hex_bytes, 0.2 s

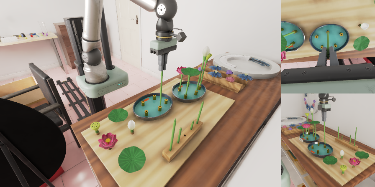R 89 255 572, 0 100 0, -78 0 -62, 7. Camera 532, -1 56 83, 100 3 0

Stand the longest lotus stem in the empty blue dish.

8027FA8087FD7EA801FFF
